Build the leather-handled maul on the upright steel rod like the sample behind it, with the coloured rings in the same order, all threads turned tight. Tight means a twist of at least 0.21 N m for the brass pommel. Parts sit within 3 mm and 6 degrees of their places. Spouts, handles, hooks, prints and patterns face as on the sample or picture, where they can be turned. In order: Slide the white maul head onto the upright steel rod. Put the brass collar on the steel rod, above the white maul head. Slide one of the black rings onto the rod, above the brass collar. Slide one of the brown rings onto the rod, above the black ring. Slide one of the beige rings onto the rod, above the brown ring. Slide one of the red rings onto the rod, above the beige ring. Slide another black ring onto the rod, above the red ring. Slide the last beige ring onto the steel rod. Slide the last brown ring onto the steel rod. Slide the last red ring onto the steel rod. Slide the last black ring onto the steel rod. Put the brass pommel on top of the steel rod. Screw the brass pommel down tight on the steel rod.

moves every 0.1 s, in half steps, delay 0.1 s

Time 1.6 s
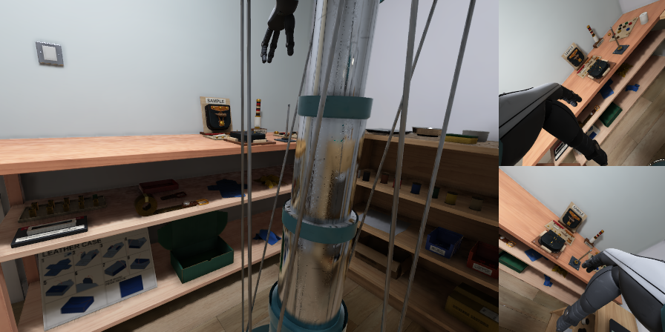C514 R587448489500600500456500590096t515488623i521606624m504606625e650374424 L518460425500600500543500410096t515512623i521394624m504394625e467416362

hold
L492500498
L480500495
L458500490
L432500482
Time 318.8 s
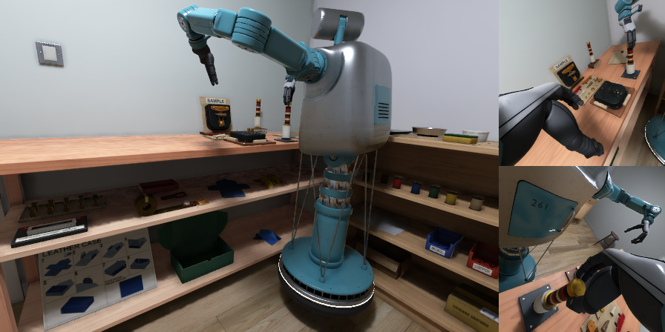C514 R555486588500600500466500406043t515517624i524575626m506575626e630433632 L463471494534594505513500401081t515501624i521405626m505405625e498447422

R502500501502396501500e409518483
R502500501502396501500
R502502501502396501500e416504469
R500502500503396499500e419494461
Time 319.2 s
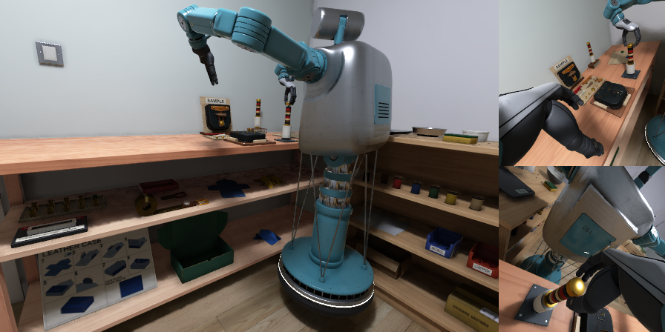C514 R555486588499600499542500409043t515518624i524575626m506575626e611438629 L463471493534594505513500401081t515501624i521405626m505405625e498447422

R499500502503396499500e427490459
R501500503503398499500e442486460
R501500503502400501500e455472461
R500498500502412501500e470464464
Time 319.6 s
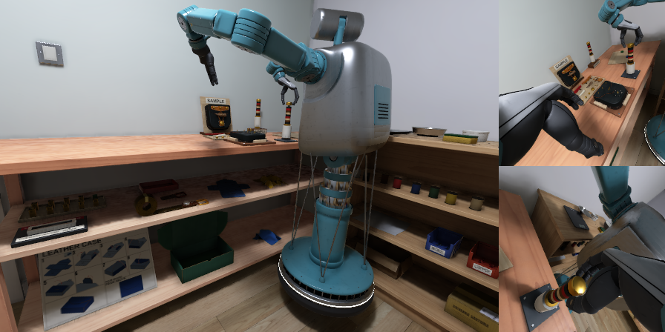C514 R555486588499600499593500464043t515518624i524575626m506575626e596436621 L463471494534594505513500401081t515501624i521405626m505405625e498448422

R500500500503432499500e479472472
R500500500500462500500
R500502500500486500500e497492494
hold
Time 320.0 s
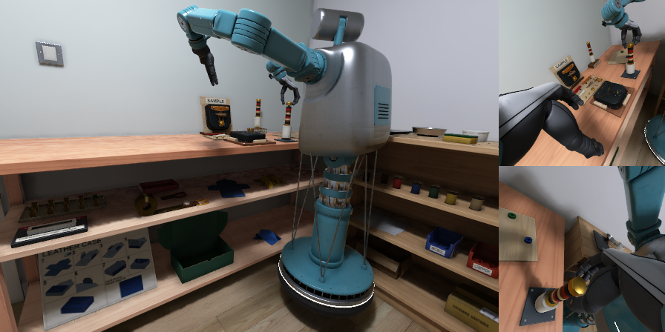C514 R555486588500600499600500505043t515518624i524575626m506575626e591431615 L463472493534594505513500401081t515501624i521405626m505405625e498448422

hold
R500500500
hold
Rt500506500i499494500m500494500
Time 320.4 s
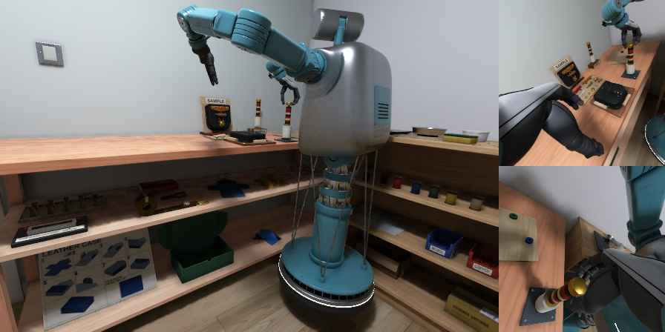C514 R555486588500600500600500506043t515518624i524575626m506575626e591430615 L463471493534594505513500401081t515501624i521405626m505405625e498448422

hold
Rt500505500i500494500m500494500
Rt500505500i500494500m500494500
Rt500504500i500494500m500494500
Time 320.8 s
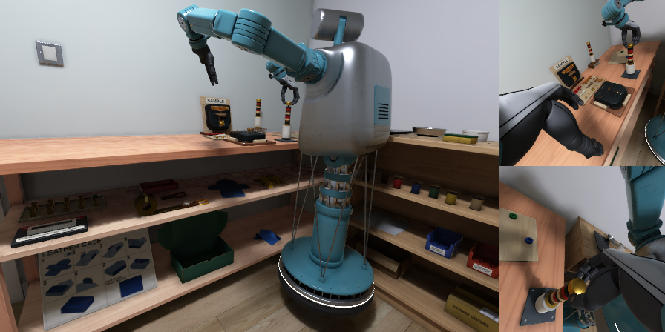C514 R555486588500600500600500506031t515523624i524569626m506569626e592430615 L463471493534594505513500401081t515501624i521405626m505405625e498448422

Rt500504499i500497499m500497499
Rt501514496i499494498m500494497
Rt502524492i498490496m500490495
R500500500500514500500t502526492i498488496m499489495
R500500500500540500500t502525492i498486496m499487495
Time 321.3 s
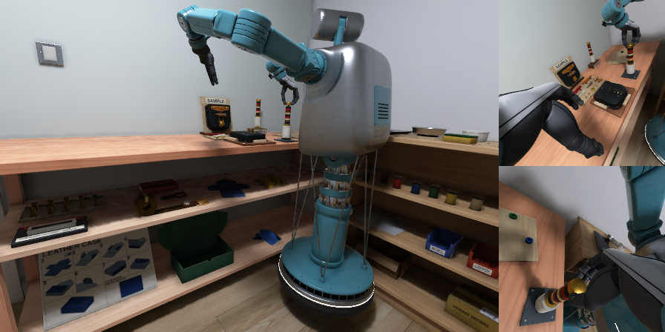C514 R555487588500600500600500506027t515526624i524567625m506567625e591430615 L463471494534594505513500401081t515501624i521405626m505405625e498448422

R499500502500568500500e521500516
R499500502499592502500
R502500501499606502500e552496534
R502500501500608500500
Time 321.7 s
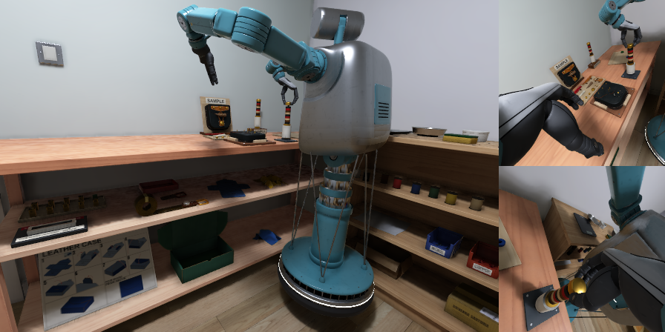C514 R555487588499600500592501460026t514526624i524567625m506566625e596431618 L463471493534594505513500401081t515501624i521405626m505405625e498447422

R499500502500608500500
R500500500500610500500
R502500501500610500500
R502500501499608502500
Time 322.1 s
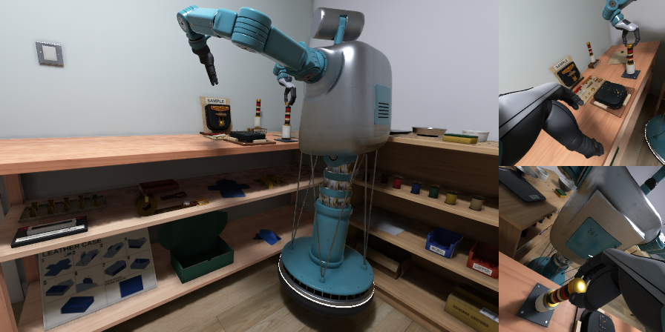C514 R555487588500600501533501406026t514526624i524567625m506566625e611431626 L463471494534594505513500401081t515501624i521405626m505405625e498447422

R502500501499608502500e597476511
R503500499500610500500
R501500498500610500500e579438478
R501500498502608501500
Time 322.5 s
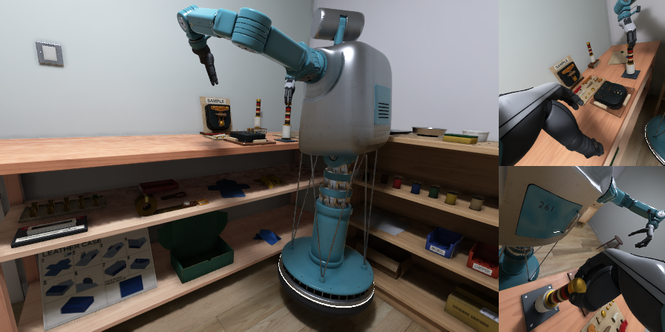C514 R556487588501600501453501411026t514526624i524567625m506566625e631426629 L463471494534594505513500401081t515501624i521405626m505405625e498447422

R501500498501592503500e532398435
R501498498499564502500
R500498500498544499500
R498500499500536500500
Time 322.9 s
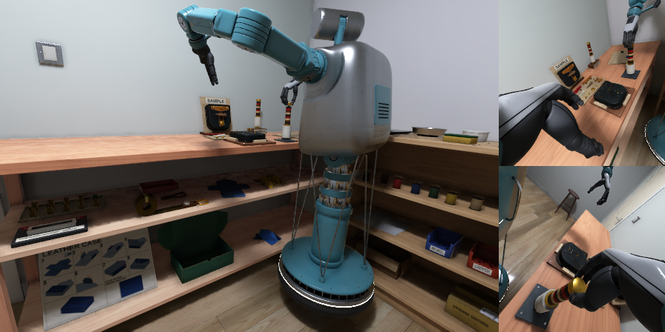C514 R556487588500600501409500459026t514526624i524567625m506566625e639407618 L463471493534594505513500401081t515501624i521405626m505405625e498447422

R500500500500536500500e479438431
R500498500500536500500e486458448
R500500500500538500500e488472464
R500500500500538500500e489480471
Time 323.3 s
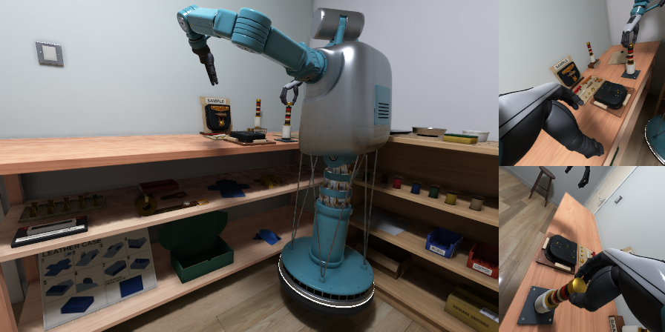C514 R556487588500600500401500485026t514526624i524567625m506566625e635395605 L463471493534594505513500401081t515501624i521405626m505405625e498447422

R501500498500540500500e493492487
R498500499500540500500t504525492i498486496m500489496e496506507
R497500501500540500500e495514520
R500498500500542500500e490516522
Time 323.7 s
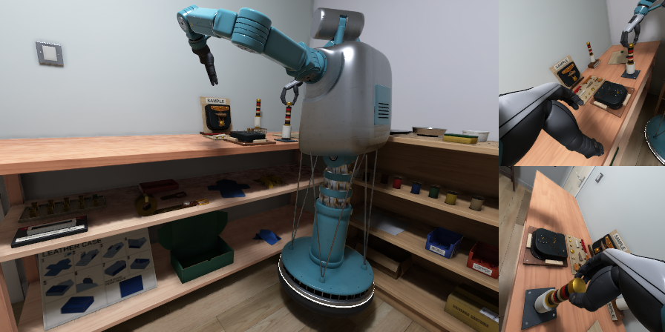C514 R556487588500600500401500513026t514526624i524566625m506566625e634393602 L463471493534594505513500401081t515501624i521405626m505405625e498447422

R500500500500566500500e468518521
R498500499500594500500e436522517
R498500499499608502500e413528513
R497500501500610500500e403518489
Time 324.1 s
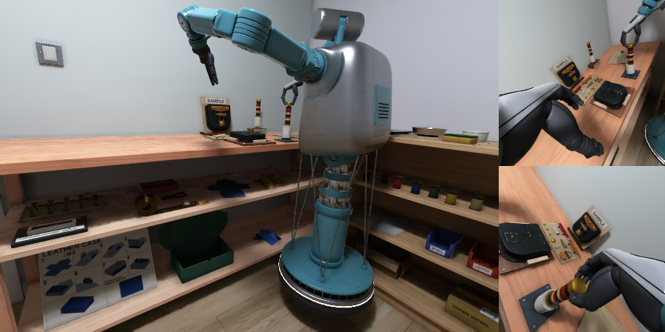C514 R556487588501600500419501559026t515526624i524567625m506566625e627397606 L463471494534594505513500401081t515501624i521405626m505405625e498447422

R498500499500610500500e402520482
R499500497500610500500e408532487
R498500499498610499500
R499500502498608499500
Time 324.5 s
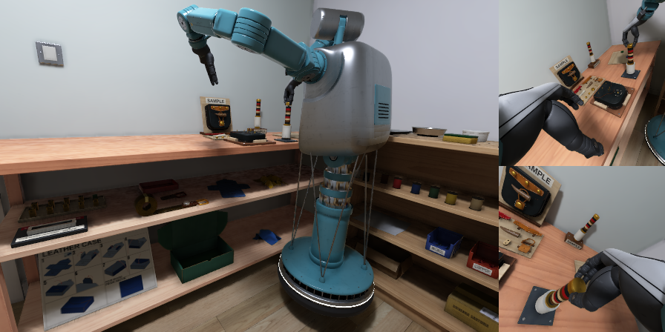C514 R555487588499600500487500599026t515526624i524567625m506566625e606403605 L463471493534594505513500401081t515501624i521405626m505405625e498447422

R500500500501594498500
R498498499501576498500e468502471
R498498499500544500500
R500498500499516502500
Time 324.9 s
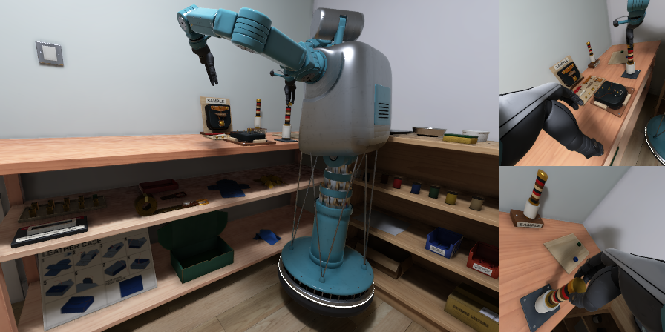C514 R555487588500600500554500584026t515526624i524567625m506566625e596405598 L463471494534594505513500401081t515501624i521405626m505405625e498447422

hold
hold
hold
R498498499
R498498499500502500500t502514497i498492498m500494498
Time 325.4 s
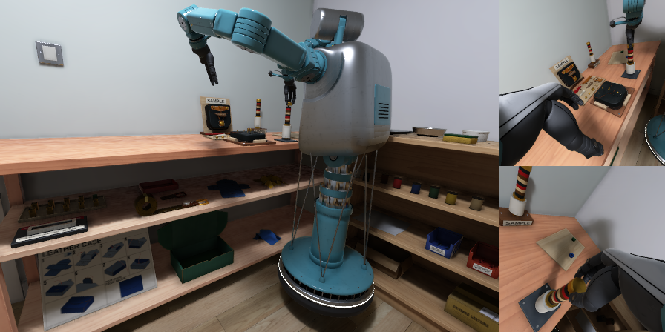C514 R555487588500600499560501580026t515526624i524567625m506566625e595405598 L463471494534594505513500401081t515501624i521405626m505405625e498447422

R500498500500506500500t500501500i500499500m500499500
R500498500500502500500t500499500i500501500m500501500
R500500500500492500500t500499500i500502500m500502500
R500500500500480500500t500499500i500502500m500502500
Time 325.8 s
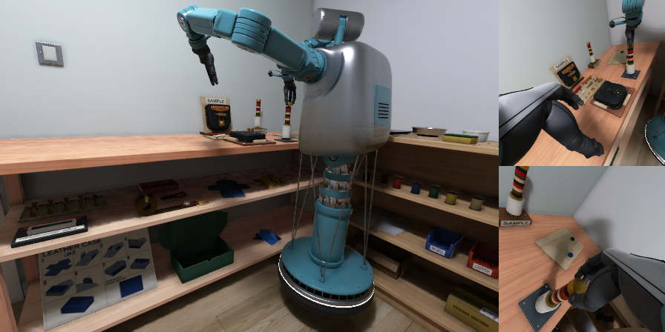C514 R555487588500600500562500579029t514524624i524568626m506567626e595405598 L463471494534594505513500401081t515501624i521405626m505405625e498447422

R500500500500464500500t500498500i500502500m500502500
R500500500500448500500t500493500i500507500m500507500
R502500501500432500500t501495500i500506500m501508500
R502500501500422500500e542488524
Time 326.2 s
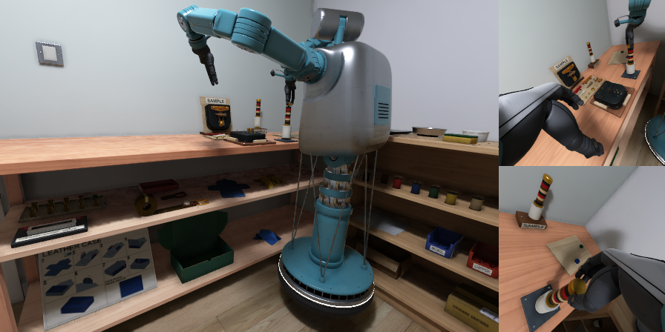C514 R555487588500600500539500592036t514521624i524572626m506572626e598404599 L463471493534594505513500401081t515501624i521405626m505405625e498447422

R502500501500418500500m501501500
R500498500500424500500
R500500500500436500500
R500500500500454500500
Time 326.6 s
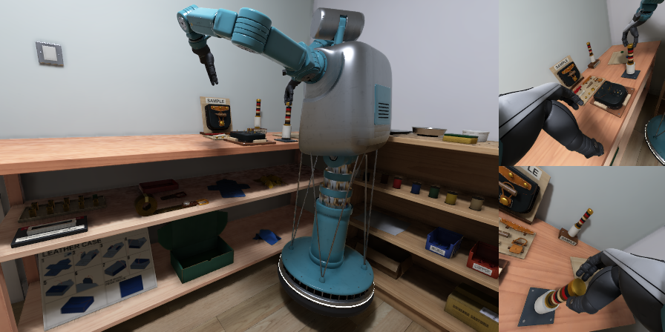C514 R555487588500600500482500598043t515518624i524576626m507576626e607403606 L463471493534594505513500401081t515501624i521405626m505405625e498447422

hold
R500500500500496500500
hold
hold
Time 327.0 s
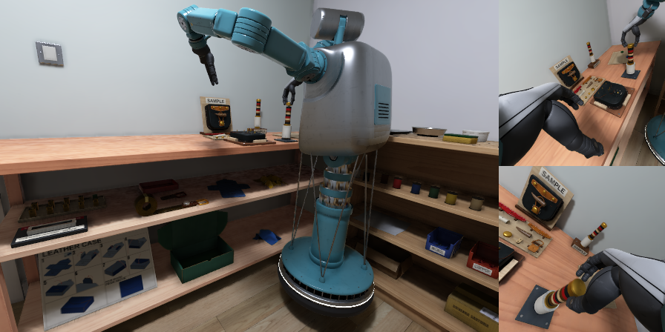C514 R555487588500600500462500592043t515518624i524576626m507576626e612404609 L463471493534594505513500401081t515501624i521405626m505405625e498447422

hold
Rt500503500i500496500m500497500
Rt500505500i500494500m500494500
Rt500505500i500494500
Rt500505500i500493500m500494500
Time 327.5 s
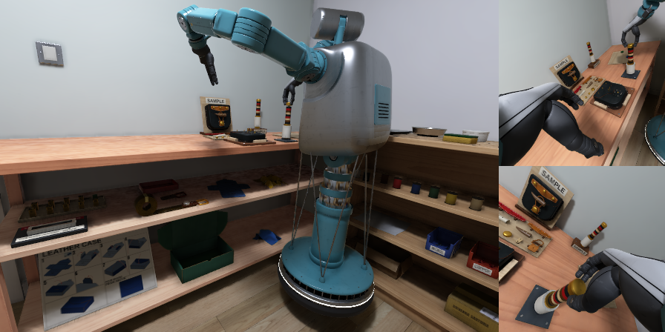C514 R555487588500600500462500593035t515521624i524571626m507572626e612404609 L463471493534594505513500401081t515501624i521405626m505405625e498447422

Rt500504500i500493500m500494500
Rt500499500i499493500m500494500
Rt500503499i499497499m500497499
Rt501515497i499494498m499494497
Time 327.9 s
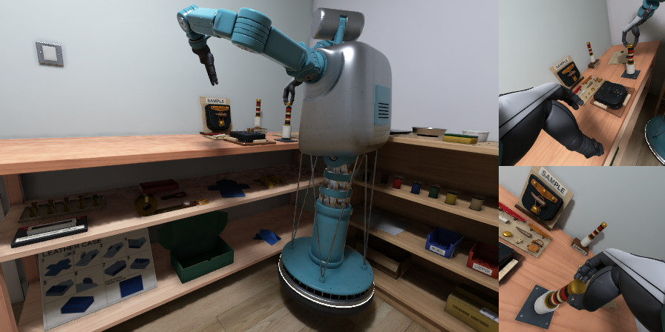C514 R555487588500600500462500593029t515522625i524565626m507567626e612404609 L463471494534594505513500401081t515501624i521405626m505405625e498447422

Rt502526493i499491497m499491496
Rt502528491i498488496m499489495
R500498500500502500500i498486496m500486495
R500498500500518500500
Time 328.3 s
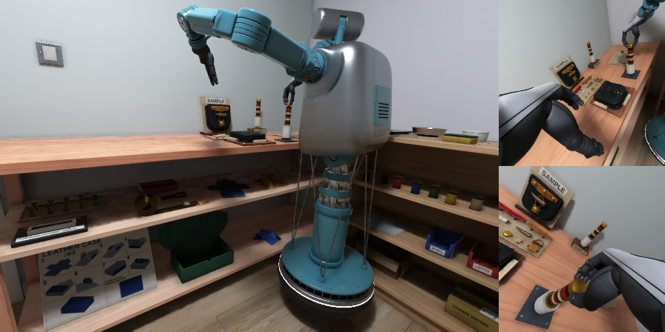C514 R555487588500600500462500593025t515526624i524564625m506567625e611404609 L463471493534594505513500401081t515501624i521405626m505405625e498447422

R502498501500540500500e475490475
R502498501497562501500
R502498501498578499500
R502500501500584500500
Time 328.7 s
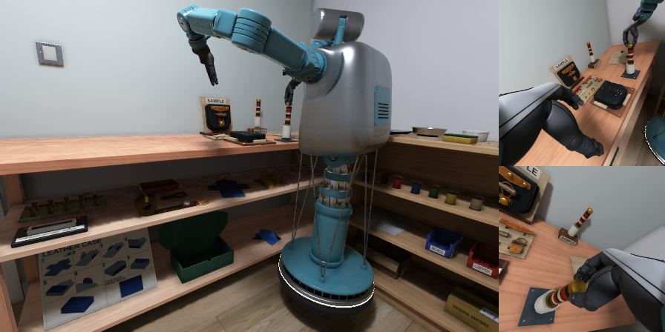C514 R556487588500600499496501600025t515526624i525564626m507567626e607403605 L463471493534594505513500401081t515501624i521405626m505405625e498447422

R501500498500584500500
R501498498500574500500e469504478
R502498501500558500500
R502498501500534500500
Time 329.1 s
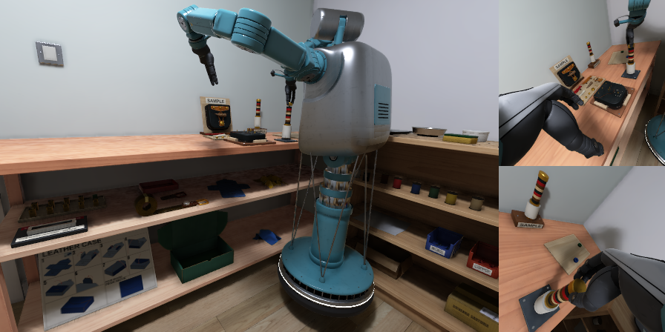C514 R556487588500600500552500585025t515526624i525564626m507567626e597405599 L463471494534594505513500401081t515501624i521405626m505405625e498447422

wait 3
Rt503526491m499485494
hold
R501496498
hold
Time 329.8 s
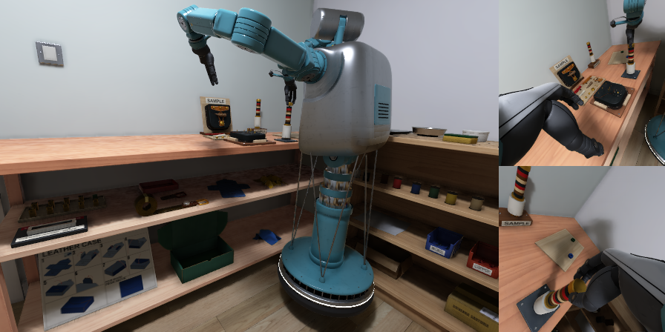C514 R556487588500600500560500580025t515526624i525564626m507567626e596405598 L463471494534594505513500401081t515501624i521405626m505405625e498447422

hold
R500496500499504502500t503521494i497489497m499488496
R500496500499506502500t501508499i499496499m500495499
R500498500500498500500t500499500i500501500m500501500
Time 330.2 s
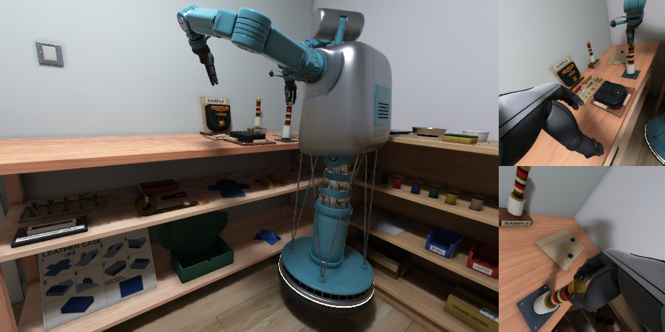C514 R556487588500600500561500579025t515526624i525564626m507567626e596405598 L463471494534594505513500401081t515501624i521405626m505405625e498447422

R500498500498484499500
R498498499498464499500t500499500i500502500m500502500
R500498500500446500500t500499500i500502500m500502500
R500500500500424500500t499496499i500506499m500505499
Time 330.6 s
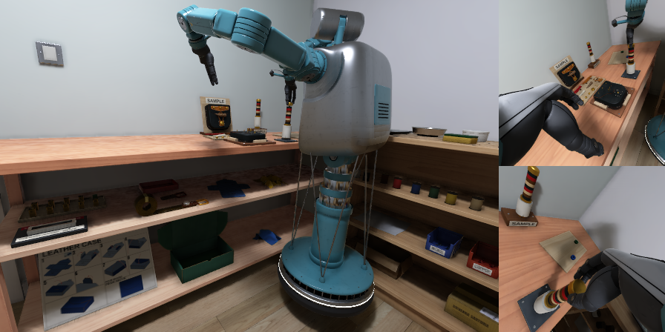C514 R556486588500600499551501586029t516523625i525566626m507569626e597405599 L463471493534594505513500401081t515501624i521405626m505405625e498447422

R498500499500406500500t499493499i500510499m500507499e549488527
R499500497499398502500t499493500i499508500m500505500
R499500497499396502500t500498500
R499500497500396500500t500501500i499501500m499500500
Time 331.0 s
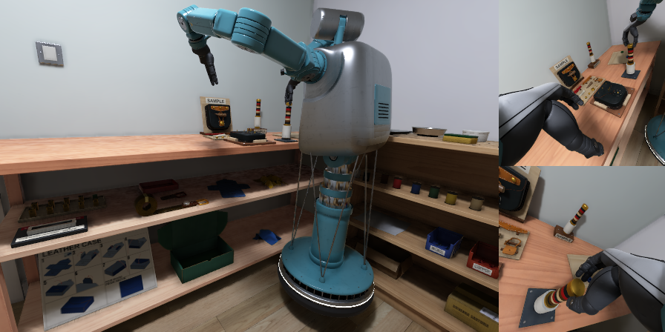C514 R556486588500600499487501599044t515517624i525575625m507575625e607403605 L463471493534594505513500401081t515501624i521405626m505405625e498447422

R501500498500398500500e587528561
R501500498500398500500
R501500498500398500500
R500500500500402500500e585554548
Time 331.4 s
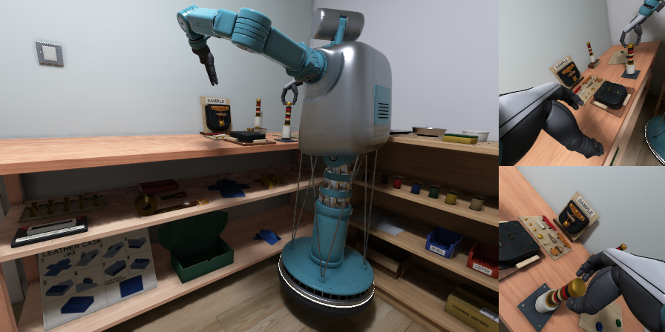C514 R556486587501600500421501562043t515518624i524576625m506575625e625409618 L463471493534594505513500401081t515501624i521405626m505405625e498447422

R502500501500406500500
R500500500500412500500
R500500500499418502500
R499498502501418503500e512564527
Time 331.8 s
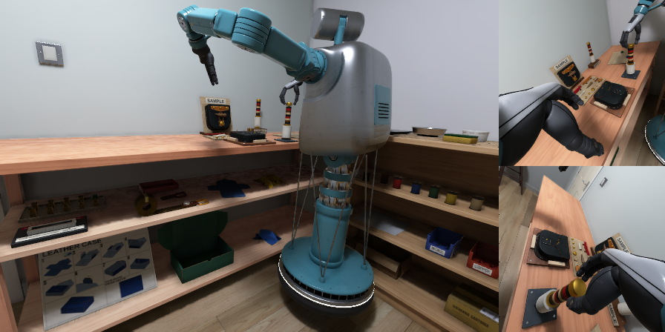C514 R556486587501600500400501497043t515518624i524576625m506575625e640421627 L463471493534594505513500401081t515501624i521405626m505405625e498447422

R500500500502414501500e489592535
R502502501501410498500e471592532
R502502501500404500500
R500500500500398500500
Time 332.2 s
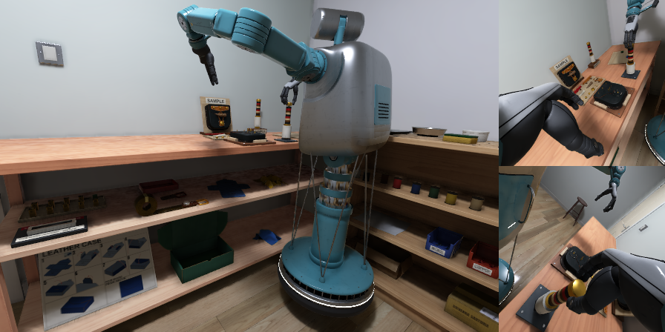C514 R556486587501600500421501438043t515518624i524576625m506575625e639437633 L463471494534594505513500401081t515501624i521405626m505405625e498447422

R501500498502396501500e420528499
R500500500502394501500
R500500500500394500500e410512484
R500500500500396500500
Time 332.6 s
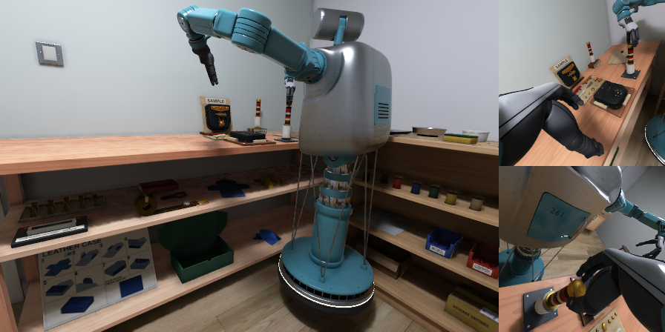C514 R556486587500600500486500401043t515518624i524576625m506575625e623445633 L463471494534594505513500401081t515501624i521405626m505405625e498447422

R500500500502396501500e412492469
R500502500502396501500
R500500500503396499500e426482461
R497500501504396500500e438454456
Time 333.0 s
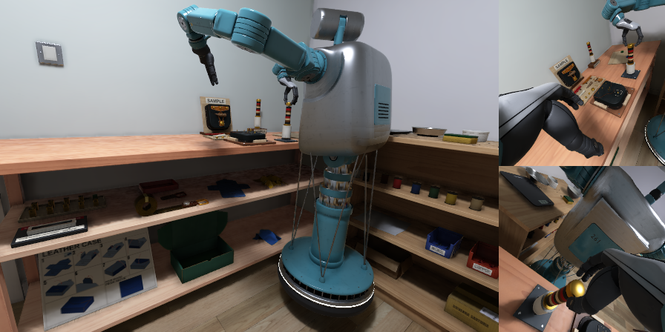C514 R556486587499600499560500420043t515518624i524576625m506575625e605446627 L463471494534594505513500401081t515501624i521405626m505405625e498447422

R497500501503396502500e451422449
R500500500502398501500e464422450
R502498501500410500500e473452462
R500500500500426500500e486462472
